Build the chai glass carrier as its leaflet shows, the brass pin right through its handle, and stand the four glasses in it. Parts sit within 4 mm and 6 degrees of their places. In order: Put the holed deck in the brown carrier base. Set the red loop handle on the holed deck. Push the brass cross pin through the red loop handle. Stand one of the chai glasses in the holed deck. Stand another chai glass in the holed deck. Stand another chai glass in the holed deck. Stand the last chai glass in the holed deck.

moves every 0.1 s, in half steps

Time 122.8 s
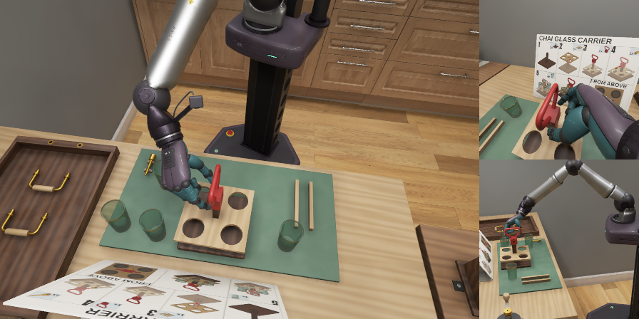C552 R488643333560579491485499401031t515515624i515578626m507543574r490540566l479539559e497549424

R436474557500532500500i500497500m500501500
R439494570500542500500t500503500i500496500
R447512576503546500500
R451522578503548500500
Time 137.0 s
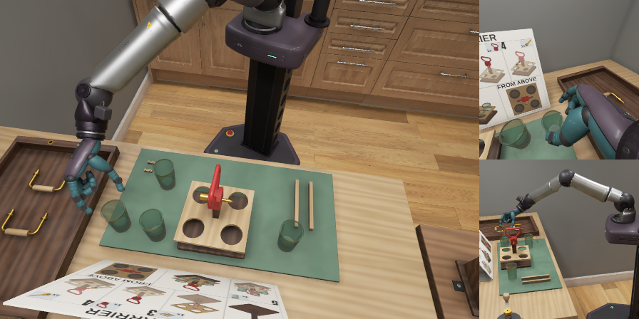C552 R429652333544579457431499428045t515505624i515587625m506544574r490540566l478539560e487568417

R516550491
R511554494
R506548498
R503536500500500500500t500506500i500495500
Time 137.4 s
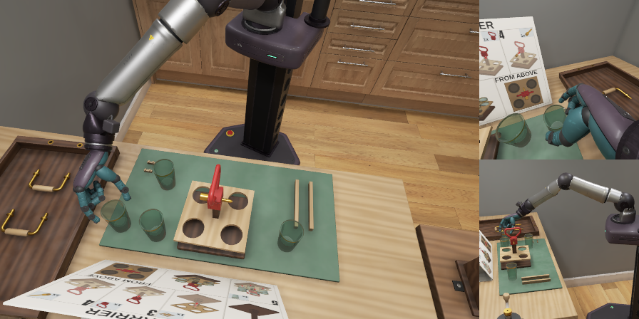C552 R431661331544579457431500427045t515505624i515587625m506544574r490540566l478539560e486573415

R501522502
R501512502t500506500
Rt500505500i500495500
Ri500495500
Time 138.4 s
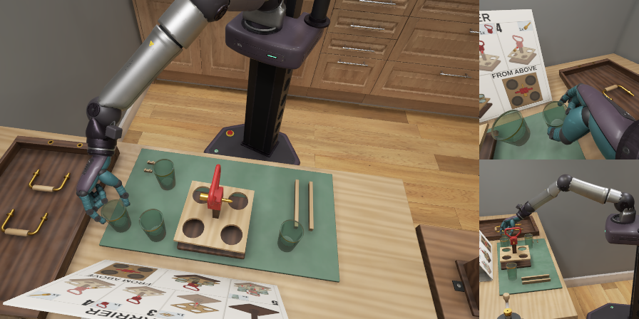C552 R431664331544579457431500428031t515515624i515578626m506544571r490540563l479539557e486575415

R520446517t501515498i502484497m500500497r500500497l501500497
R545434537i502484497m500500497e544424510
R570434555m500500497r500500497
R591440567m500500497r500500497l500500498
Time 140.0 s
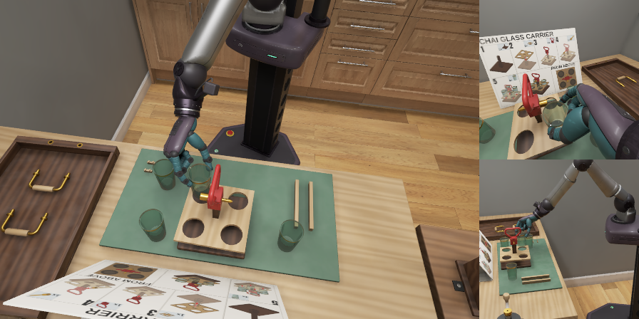C552 R482646347545579458431500427032t515514624i515577625m506545563r490543556l478542551e519539427

hold
hold
hold
hold
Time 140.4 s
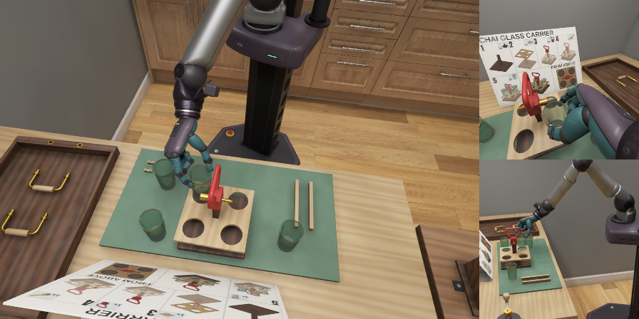C552 R482647347545579458431500427032t515514624i515577625m506545563r490543556l478542551e519540426

hold
hold
R498508501
R497522500500502500500
R497538500
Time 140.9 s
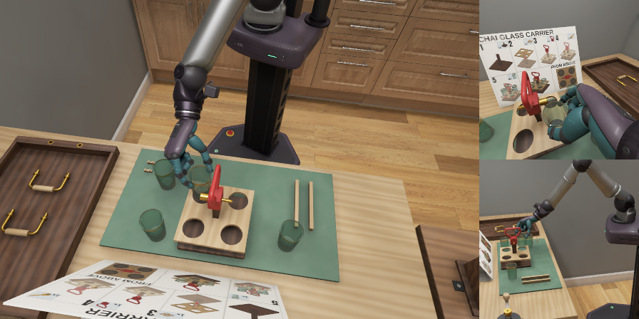C552 R482648347545579458431500427032t515514624i515577625m506545563r490543556l478542551e519541425

R498546501
R500550503
R500548503e501540467
R500540503e501536472
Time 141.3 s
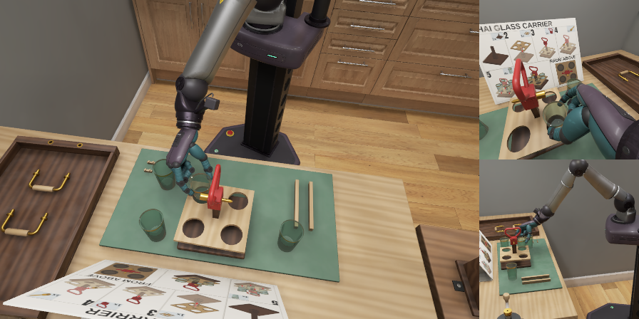C552 R482657346544579458431500428032t515514624i515577625m506545563r490543556l478542551e518546420

R500532503t502512499i501489499e502528479
R500520503t500504500i500496500e501518487
R498510504t500499500i500501500e500512493
Rt500497500i500503500
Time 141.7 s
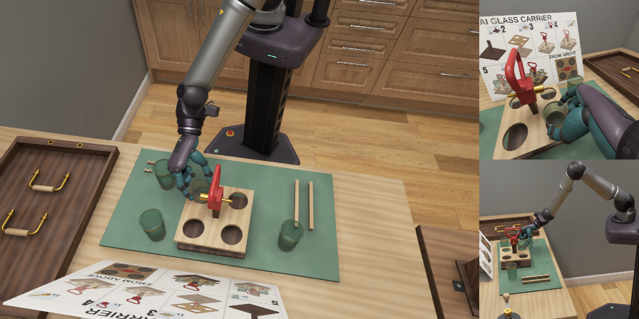C552 R482661346544579458431500428033t515513625i515578626m506545563r490543556l478542551e519550417

Rt500495500i500505500
Rt500493500i500508500m500499505r500498504l500498504
Rt500495500i500506500m500498507r500499504l500499503
Rt500498500m500498507r500498507l501498506
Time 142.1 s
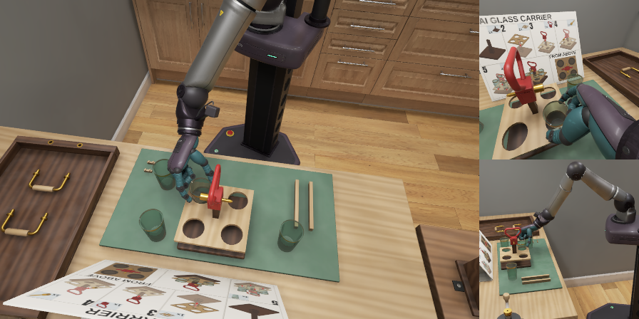C552 R482661346544579458431500428042t515508625i515585626m506544566r490542558l478541553e519550417

Rm500500506l500499503
R497486502t500499500i500501500m500501504r500500504l500500503
R491462502500498500500m500500503r500500502l500500502
R465450496500490500500i500501500m500501502r500500502
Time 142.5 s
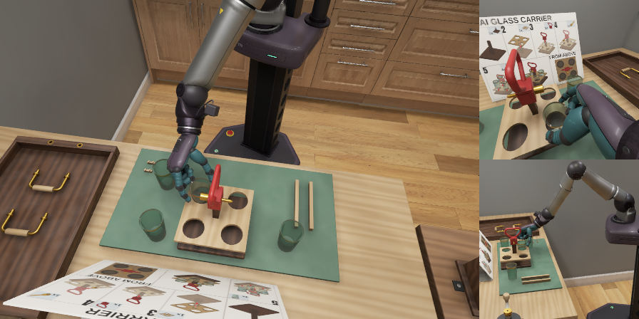C552 R482659346544579458431500428044t515506625i515587626m506543573r490541564l478540557e519549418

R422452493500478500500e433496514
R387468479500468500500r500500501l501500501e408532496
R370482459500462500500r500500501e396566480
R380490435500460500500e400590469
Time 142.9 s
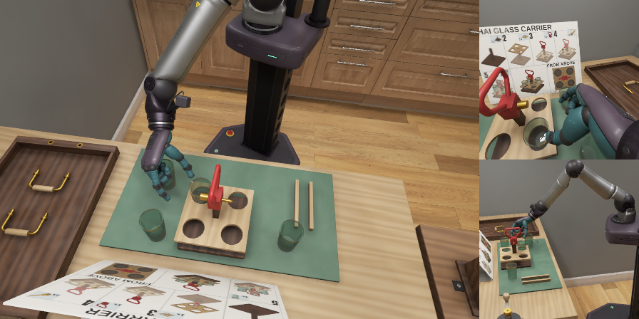C552 R467653343550579465443500418045t515506625i515587626m506544574r490540566l479540559e506551419

R401494414500460500500l500499501
R429496413500466500500
R454496427498474501500
R473496453498484501500
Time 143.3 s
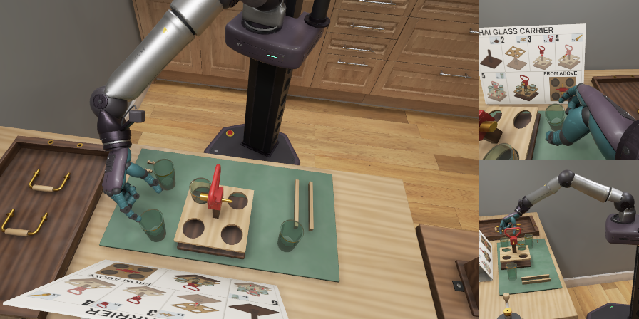C552 R453653329556579477461501408045t515506625i515587626m506544574r490540566l479539560e493568414

hold
hold
hold
hold
hold
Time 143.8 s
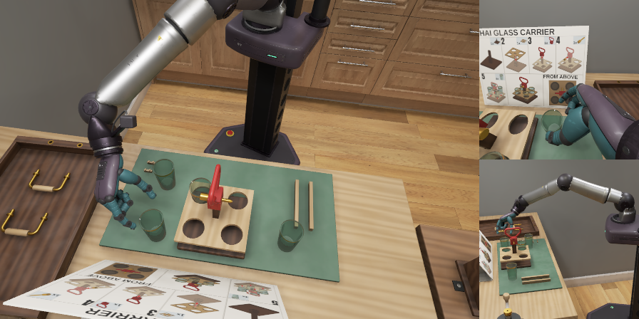C552 R451653326557579478464500407045t515506625i515587626m506544574r490540566l479539560e490572414

hold
R503498500
hold
hold
hold
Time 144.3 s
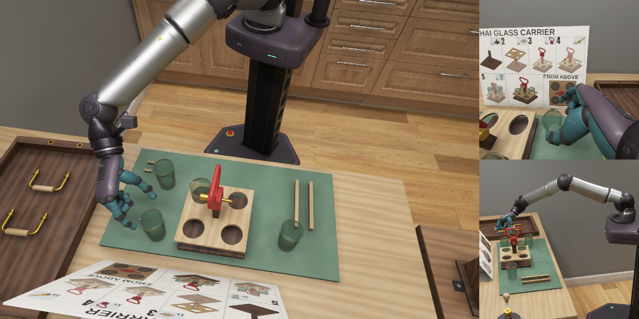C552 R452653326557579478464500407045t515506625i515587626m506544574r490540566l479539560e491572413

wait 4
R507514500
R515532497501500502500
R519550496
R515554497
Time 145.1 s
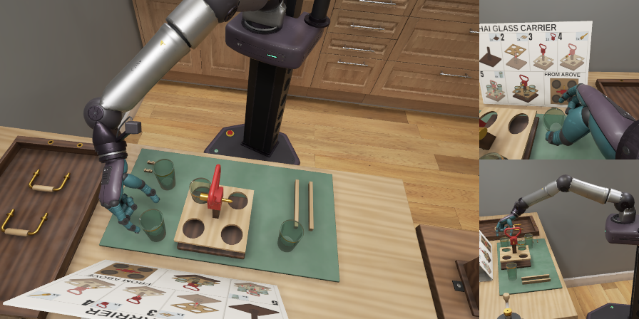C552 R454657325557580479464500407045t515506625i515587626m506544574r490540566l479539560e491574413

R507548500
R503536500t500504500i500496500
R500522503
R500512503i500496500
